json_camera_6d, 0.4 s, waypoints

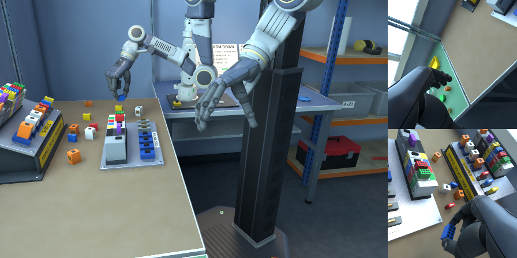R -278 -128 1105, -3 91 41, -60 31 -74, 10, tips 15 29 124, 16 65 125, 7 43 68, -10 40 60, -21 40 54. L 73 -11 626, 5 100 2, 98 -5 19, 96, tips 15 12 123, 21 -106 124, 4 -106 125, -13 -107 122, -28 -104 102. Base. Camera 1244, 3 -91 -40
{"right": {"position": [-0.278, -0.128, 1.105], "rotation": [0.800, 0.265, -0.538, -0.599, 0.308, -0.739], "gripper": 0.010, "thumb": [0.015, 0.029, 0.124], "index": [0.016, 0.065, 0.125], "middle": [0.007, 0.043, 0.068], "ring": [-0.010, 0.040, 0.060], "little": [-0.021, 0.040, 0.054]}, "left": {"position": [0.073, -0.011, 0.626], "rotation": [-0.189, -0.011, 0.982, 0.981, -0.054, 0.188], "gripper": 0.096, "thumb": [0.015, 0.012, 0.123], "index": [0.021, -0.106, 0.124], "middle": [0.004, -0.106, 0.125], "ring": [-0.013, -0.107, 0.122], "little": [-0.028, -0.104, 0.102]}, "base": [0.000, 0.000, 0.000]}

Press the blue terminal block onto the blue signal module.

{"right": {"position": [-0.262, -0.131, 1.023], "rotation": [0.612, 0.338, -0.714, -0.790, 0.231, -0.568], "gripper": 0.000, "thumb": [0.019, 0.062, 0.109], "index": [0.022, 0.030, 0.109], "middle": [0.007, 0.044, 0.064], "ring": [-0.010, 0.040, 0.058], "little": [-0.021, 0.041, 0.052]}, "left": {"position": [0.072, -0.011, 0.626], "rotation": [-0.189, -0.012, 0.982, 0.981, -0.053, 0.188], "gripper": 0.096, "thumb": [0.015, 0.012, 0.123], "index": [0.021, -0.106, 0.124], "middle": [0.004, -0.106, 0.125], "ring": [-0.013, -0.107, 0.122], "little": [-0.028, -0.104, 0.102]}, "base": [0.000, 0.000, 0.000]}
